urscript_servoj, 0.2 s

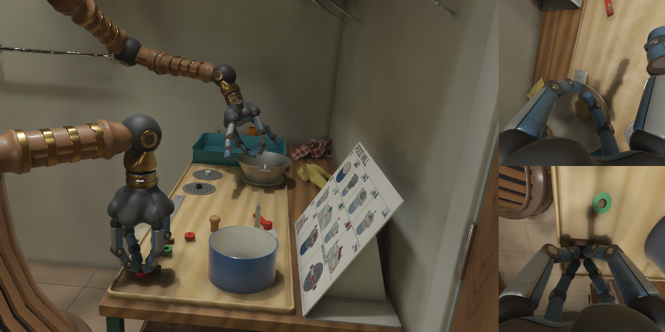R joints 52 46 -99 101 45 -91 84, 587 -156 844, 0 0 -100, 84 -54 0, 16, tips 0 -18 179, 18 0 179, 0 18 179, -18 0 179. L joints 85 59 -99 98 -116 53 -102, 704 457 942, 50 -25 -83, -45 -89 0, 195, tips 0 138 164, 15 0 179, 0 -133 166, -15 0 179. Torso joints 485. Base. Camera 957 -901 1337, -19 93 -31, 97 22 6
servoj([0.9144, 0.7972, -1.7254, 1.7681, 0.7874, -1.5940, 1.4742]) # right
rq_move(234) # right
set_thumb([0.000, -0.018, 0.179]) # right
set_index([0.018, 0.000, 0.179]) # right
set_middle([0.000, 0.018, 0.179]) # right
set_ring([-0.018, 0.000, 0.179]) # right
servoj([1.4789, 1.0293, -1.7341, 1.7176, -2.0211, 0.9194, -1.7765]) # left
rq_move(0) # left
set_thumb([0.000, 0.138, 0.164]) # left
set_index([0.015, 0.000, 0.179]) # left
set_middle([0.000, -0.133, 0.166]) # left
set_ring([-0.015, 0.000, 0.179]) # left
set_torso([0.485])
set_base([0.000, 0.000, 0.0000])

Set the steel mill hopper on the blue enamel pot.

servoj([0.9138, 0.7924, -1.7290, 1.7606, 0.7820, -1.5874, 1.4715]) # right
set_thumb([0.000, -0.019, 0.179]) # right
servoj([1.4736, 1.0460, -1.7257, 1.6701, -1.9508, 0.9086, -1.8638]) # left
set_thumb([0.000, 0.137, 0.164]) # left
set_middle([0.000, -0.134, 0.165]) # left
set_base([0.000, 0.000, -0.0001])
